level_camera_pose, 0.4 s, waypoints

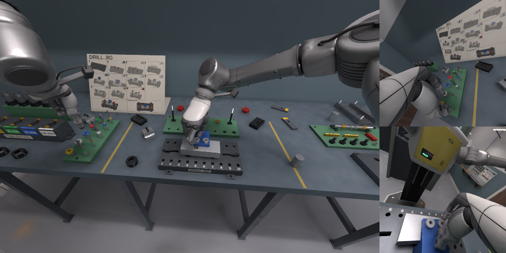R 23 369 362, -2 100 -5, -57 -5 -82, 10, tips 17 32 122, 18 69 124, 7 48 68, -11 46 61. L -341 274 352, 0 100 0, 64 0 -77, 15, tips 15 -28 134, 16 -73 135, 7 -47 80, -11 -43 71. Base. Head 5 40. Camera 466, 0 65 76, 100 0 0
R506592341498600495443495418010t500500500i500500500m500500500r500500500 L415569338500600500564500423015t500500500i500500500m500500500r500500500 B500500500 E500500

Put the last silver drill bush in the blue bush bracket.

R506592340498600495443495418021t499493500i499510499m500499507r500499506 Li500501500m500501500
